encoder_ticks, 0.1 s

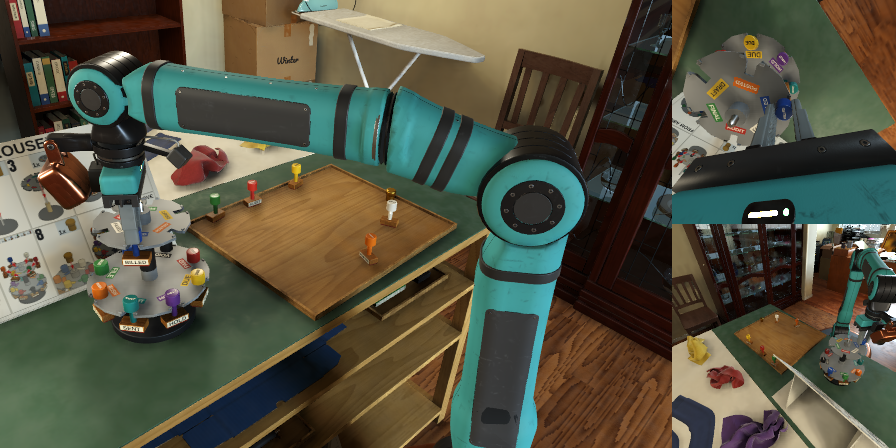R joints -37 0 91 0 90 -24, 538 355 1048, 0 0 -100, -87 49 0, 22. Camera -179 600 1523, 62 -58 -53, -65 -76 7
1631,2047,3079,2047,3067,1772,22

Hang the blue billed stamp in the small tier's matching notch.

1635,2049,3084,2044,3060,1769,0
